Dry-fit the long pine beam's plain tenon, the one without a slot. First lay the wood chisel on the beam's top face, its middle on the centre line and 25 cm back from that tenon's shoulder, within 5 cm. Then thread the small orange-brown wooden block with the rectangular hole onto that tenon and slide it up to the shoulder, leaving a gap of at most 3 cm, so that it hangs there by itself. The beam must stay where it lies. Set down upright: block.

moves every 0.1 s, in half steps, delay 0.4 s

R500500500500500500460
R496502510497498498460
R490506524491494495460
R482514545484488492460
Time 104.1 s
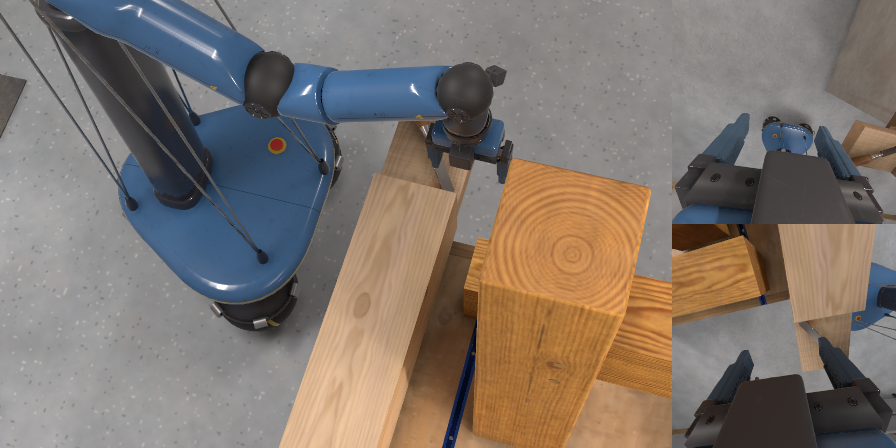C564 R521848434504600502406503534094e447816458 L555846538505600497476499403094e480816562

R473520566476484492465
R467524581472480497500
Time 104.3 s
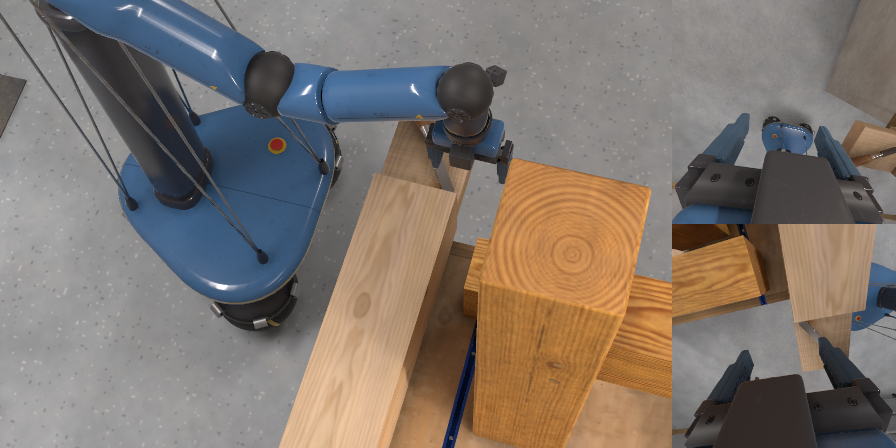C564 R521848435505600501406504533092e446817458 L555846538505600497476499403094e480816562

R464526586469478500500
R464526586469476504500 L499498502
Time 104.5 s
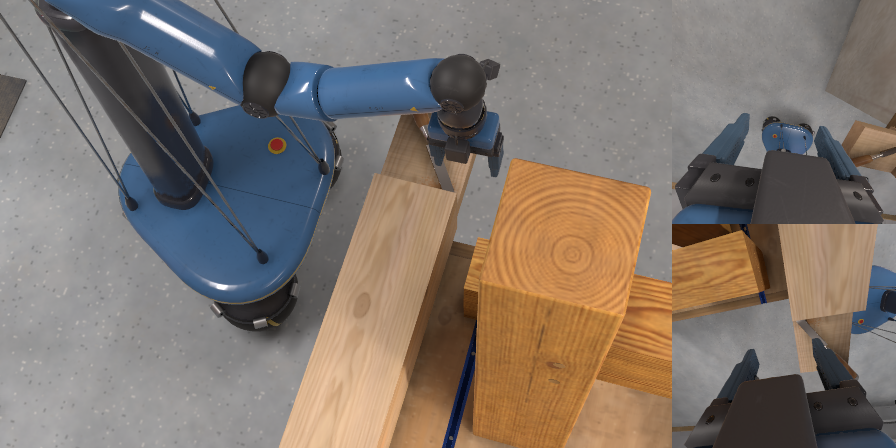C564 R519850439508600495405509529063e443822463 L555846537505600497476499403094e480816562

R465526584470476507500
R465528584470474507500
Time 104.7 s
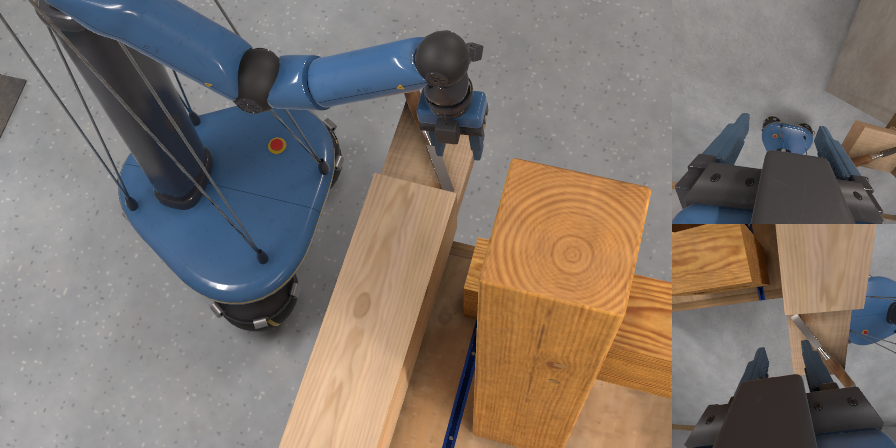C564 R515853448510598485403513520042e438829470 L555846538505600497476499403094e480816562

R465528584469472509500
R465530579469472509500
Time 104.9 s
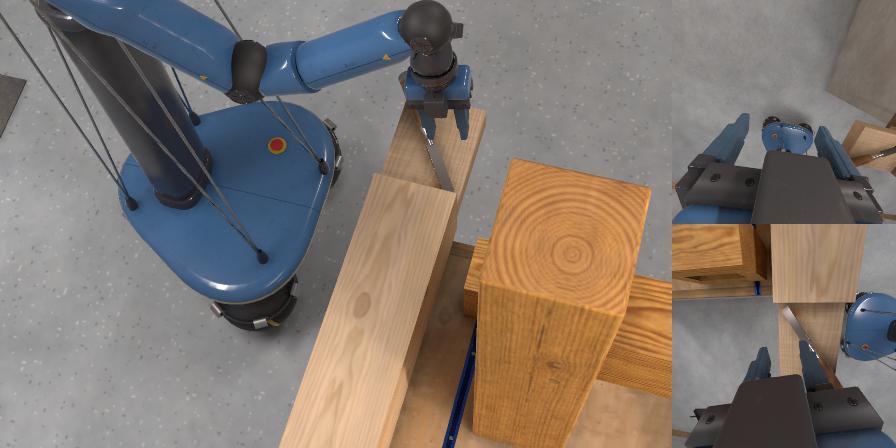C564 R511856458511596475401514509042e433834478 L555846538505600497476499403094e480816562

R469534573470472510500
R477536552478478510500
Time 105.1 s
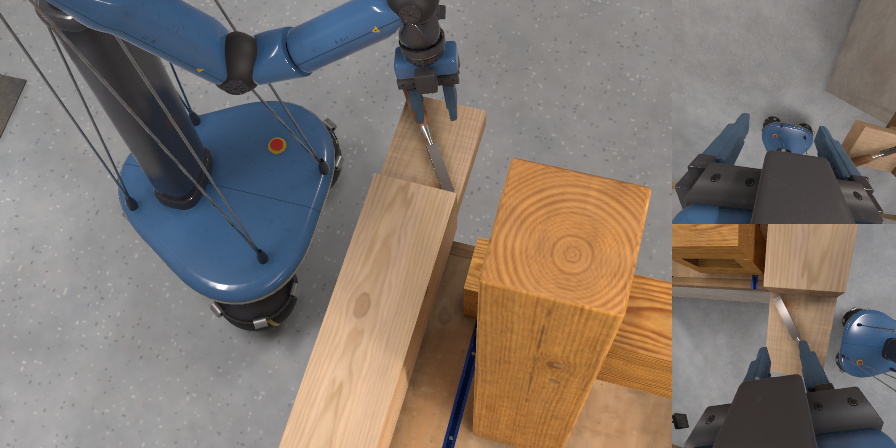C564 R507859467512593464401512498042e428837484 L555846538505600497476499403094e480816562

R488534523487486506500
R496526502
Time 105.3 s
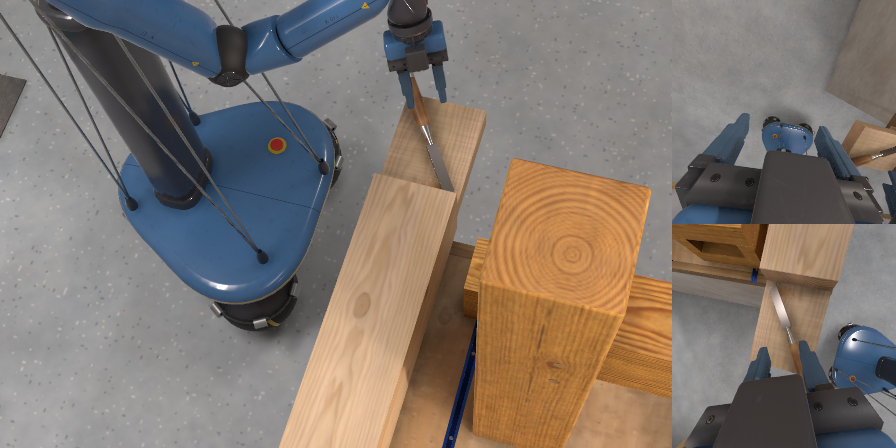C564 R504862476513588455401507486042e423840489 L555846538505600497476499403094e480816562

hold
R501502498500500500500 L499500497
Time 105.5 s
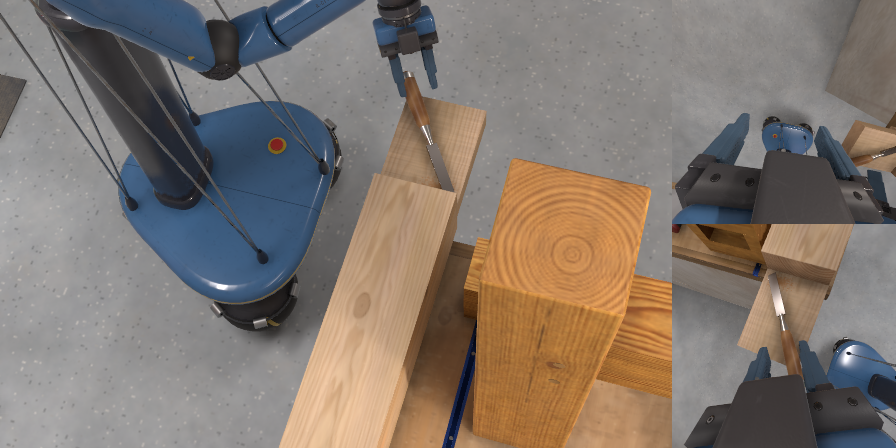C564 R501866483514584448403502476042e419841493 L555846538505600497476499403094e480816562

hold
R499498502
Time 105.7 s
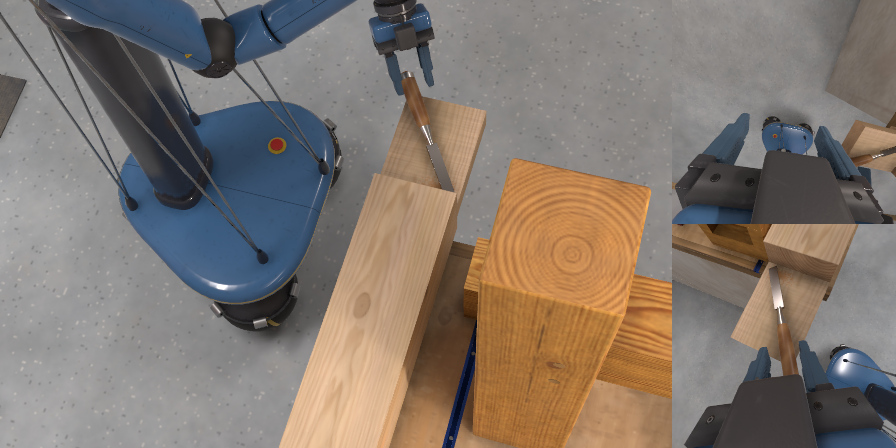C564 R500869484515583446404500474042e418842493 L555846538505600497476498403094e480816562

hold
hold
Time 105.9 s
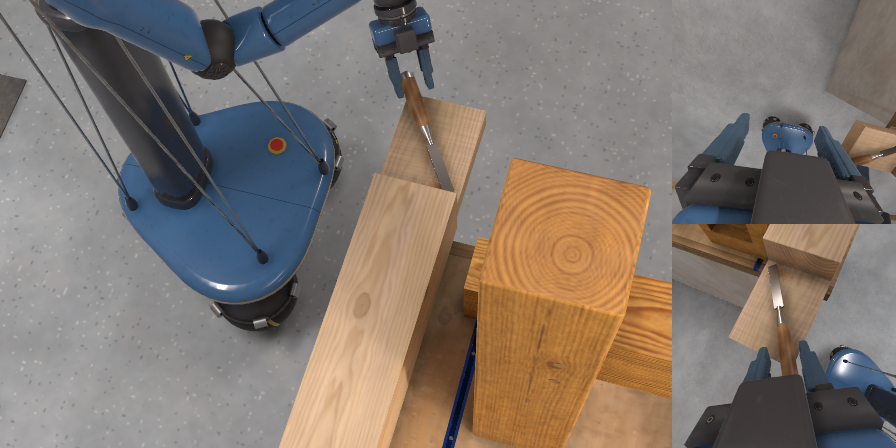C564 R501870483515583446403500474042e418842493 L555846538505600497476499403094e480816562

R499508497
R501522491
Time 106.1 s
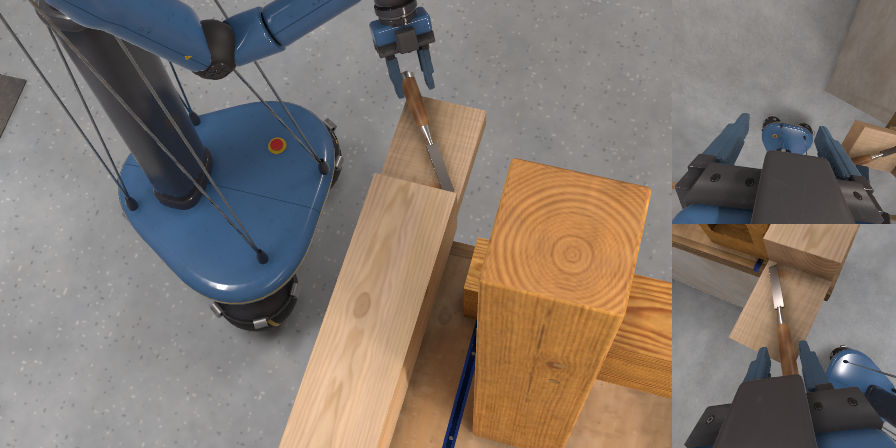C564 R501869483515583446404500474042e418842493 L555846538505600497476499403094e480816562

R503532488
R504536486
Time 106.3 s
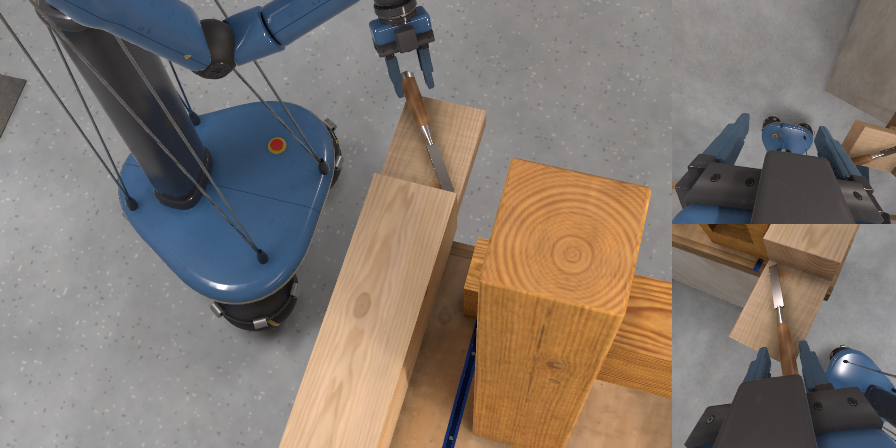C564 R501869484515583446404500474042e418842493 L555846538505600497476498403094e480816562

R503536488
R502532489
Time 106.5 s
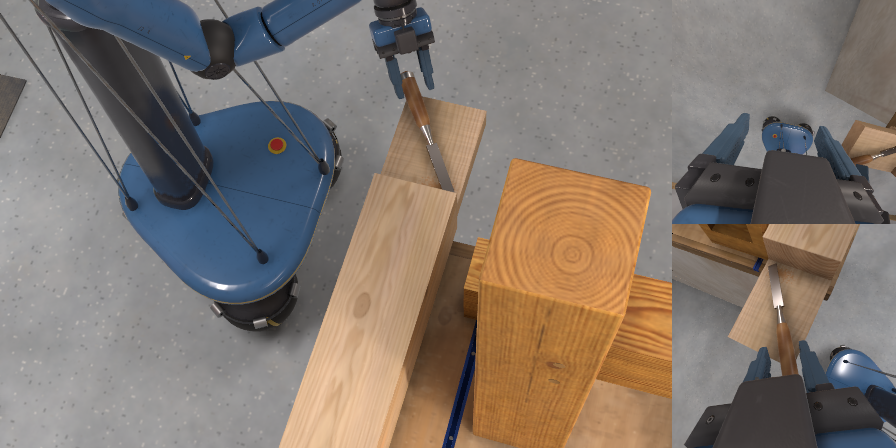C564 R501873482515583446403500474042e417842493 L555846538505600497476499403094e480816562

R500520493
hold
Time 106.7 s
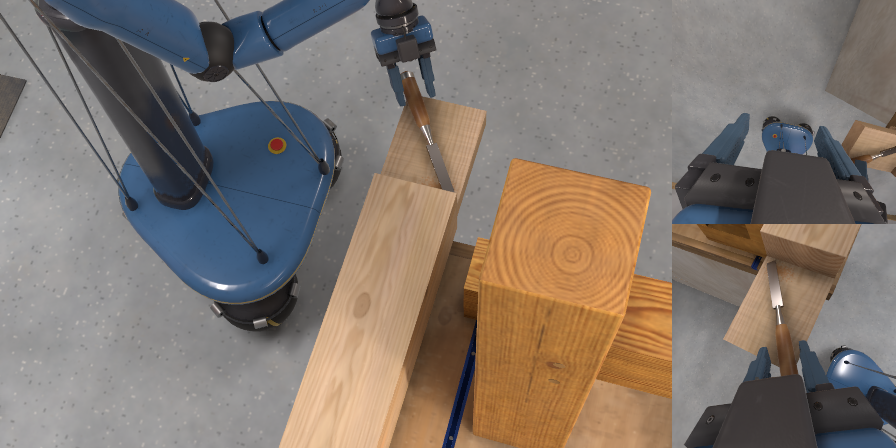C564 R501876481515583446403500474042e417842492 L555846538505600497476499403094e480816562

hold
hold
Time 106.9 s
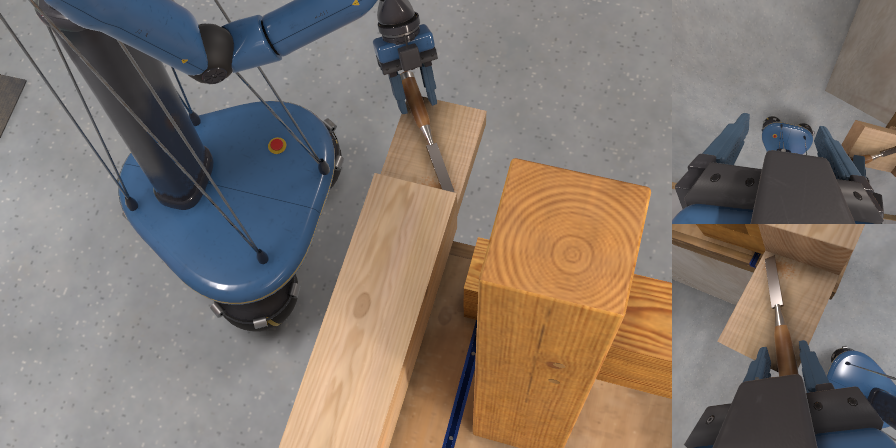C564 R501880480515583446403500474042e416843491 L555846538505600497476499403094e480816562

hold
R500500500500500500472
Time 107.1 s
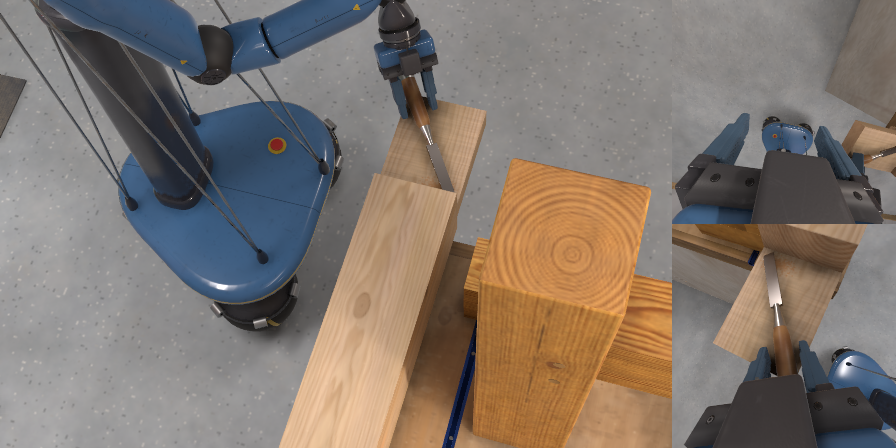C564 R501881479515583446404500474042e416843491 L555846538505600497476499403094e480816562

hold
hold
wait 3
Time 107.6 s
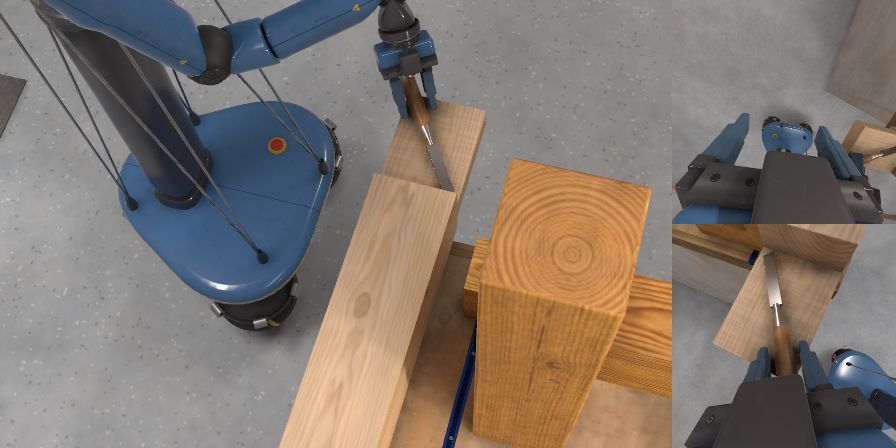C564 R501881479515583446404500474042e416843491 L555846538505600497476499403094e480816562

hold
hold
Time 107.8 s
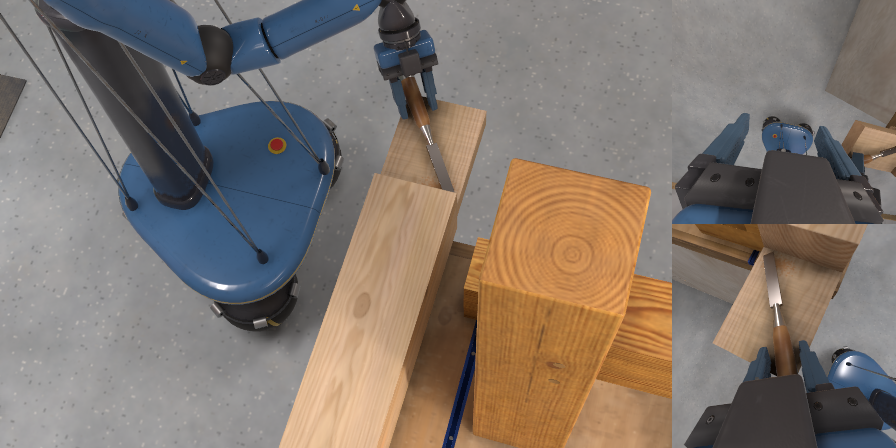C564 R501881479515583446403500474031e416843491 L555846538505600497476499403094e480816562

R500494500
R501478506
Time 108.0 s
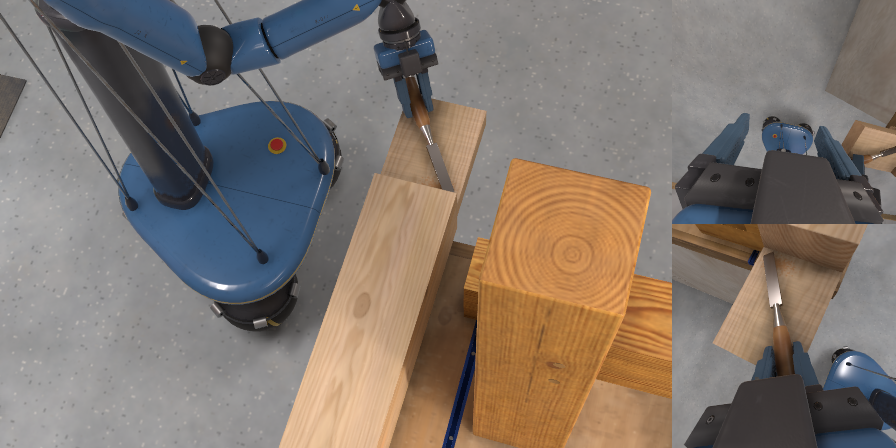C564 R501881479515583446403500474027e416843491 L555846538505600497476499403094e480816562

R503458511
R505436515
R506424518
R505438515
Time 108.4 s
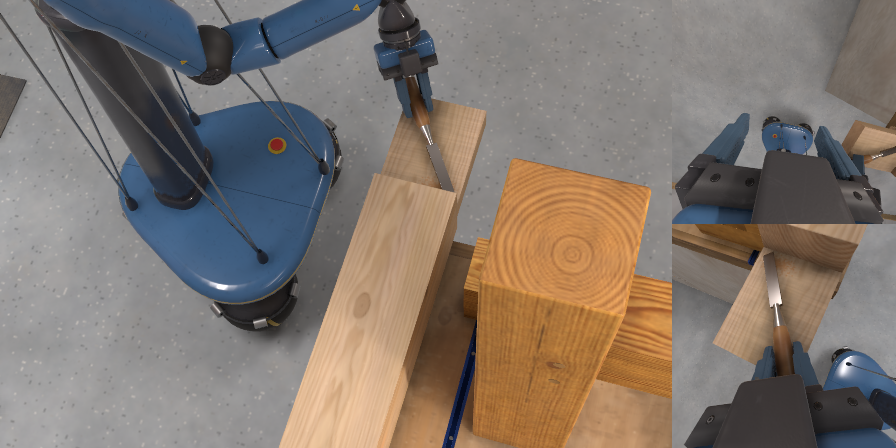C564 R502880479515583446404500474027e416843491 L555846538505600497476499403094e480816562

R501460510
R500480504
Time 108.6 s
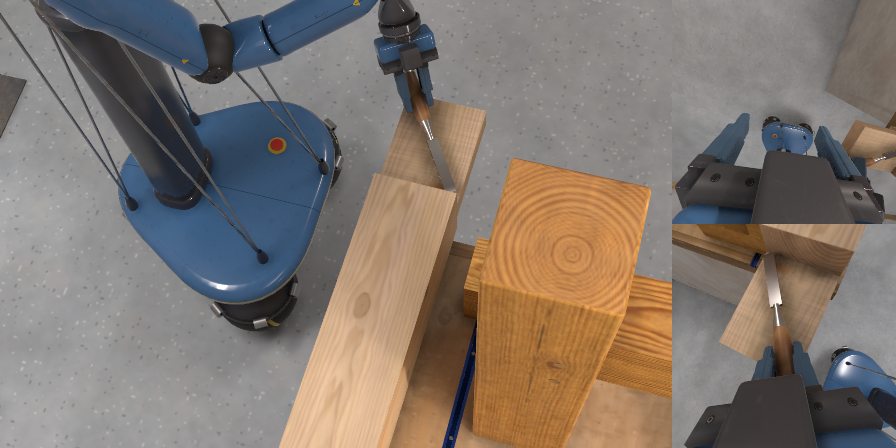C564 R502872481515583446404500474027e418842492 L555846538505600497476499403094e480816562

R500494500
hold
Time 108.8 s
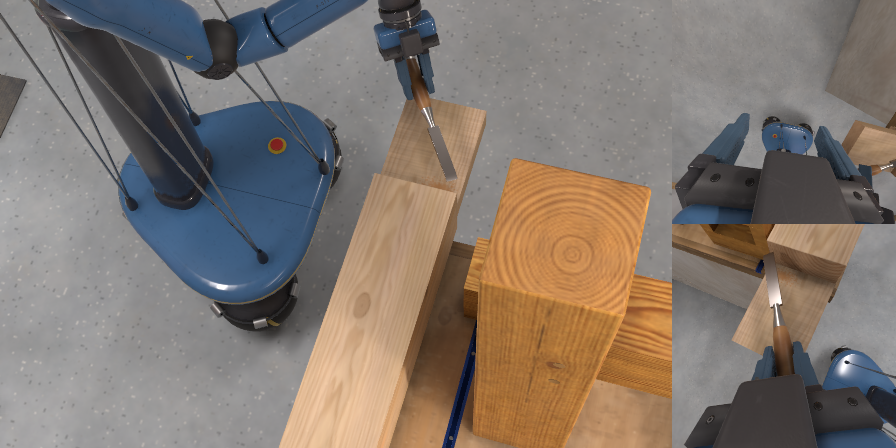C564 R503866483515583446404501474027e421840493 L555846538505600497476499403094e480816562

R500498500
R498498496
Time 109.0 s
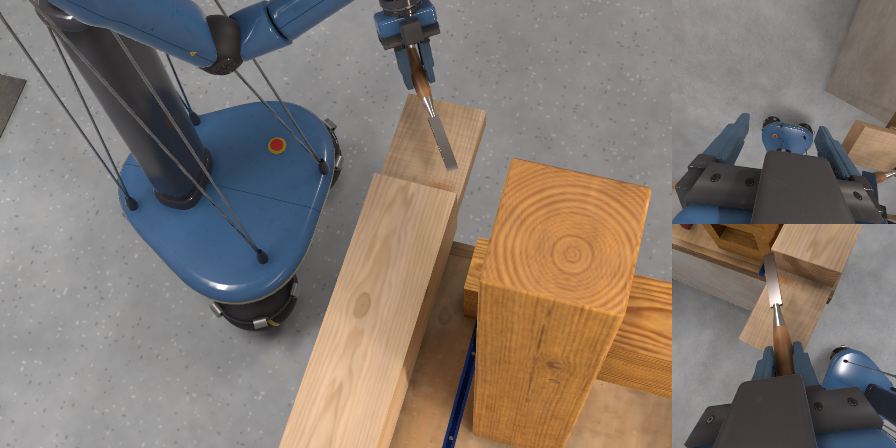C564 R503863484515583446404500474027e421840494 L555846538505600497476499403094e480816562

R495498481500504500500
R490498459500508500500
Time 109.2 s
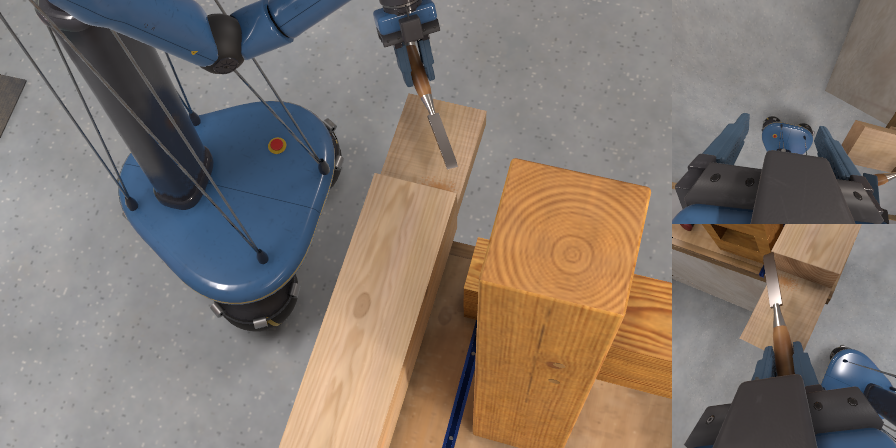C564 R503863484515583446403500474027e422840494 L555846538505600497476499403094e480816562

R483498433500512500500
R479498412500516500500
